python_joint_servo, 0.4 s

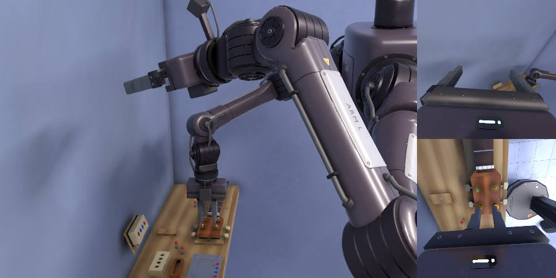R joints 58 49 -81 83 -72 -18 28, 475 -278 919, 0 0 -100, -100 -2 0, 26. L joints 24 67 21 139 -67 -4 -69, 473 194 1429, 80 -53 -29, -54 -84 5, 110. Torso joints 899. Base. Camera 260 1003 1592, 15 -94 -31, -99 -15 -3
right.servo_j([1.016, 0.858, -1.409, 1.454, -1.255, -0.321, 0.496])
right.gripper.move(0.026)
left.servo_j([0.411, 1.167, 0.374, 2.428, -1.170, -0.063, -1.208])
left.gripper.move(0.110)
torso.move(0.899)
base.move(0.000, 0.000, 0.000)

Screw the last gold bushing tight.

right.servo_j([1.092, 0.901, -1.544, 1.535, -1.200, -0.281, -0.363])
left.servo_j([0.414, 1.169, 0.372, 2.428, -1.169, -0.061, -1.206])
torso.move(0.898)
